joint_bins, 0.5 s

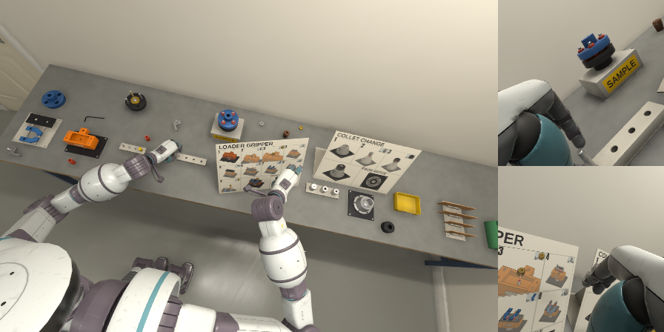R joints 4 65 19 134 24 -81 60, 568 -517 246, 30 -17 -94, 81 -48 35, 119, tips 21 -14 152, 30 130 154, 6 130 155. L joints 42 30 -45 121 8 -68 38, 644 5 62, 29 -10 -95, -90 32 -31, 12, tips 21 -36 153, 23 -81 155, 9 -55 93. Torso joints 520. Base. Camera 231 -329 1169, 37 -3 -93, 20 -97 11

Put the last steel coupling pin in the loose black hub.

128 128 128 128 128 128 128 255 128 128 128 128 128 128 128 128 128 128 128 128 127 128 128 128 4 128 123 128 129 135 128 128 128 128 128 128 128 128
